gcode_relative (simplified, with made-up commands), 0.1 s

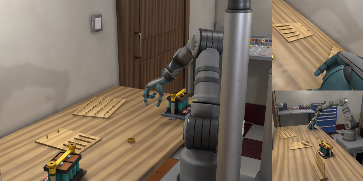R 379 -274 108, -5 26 -96, 98 22 1, 20, tips 13 17 105, 13 62 105, 5 37 62. Base. Camera -253 848 573, 51 -81 -30, -85 -53 -3

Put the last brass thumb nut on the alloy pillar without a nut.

G91 G1 X2.6 Y26.1 Z-7.9 A0.1 B-0.3 C4.2 S20.0
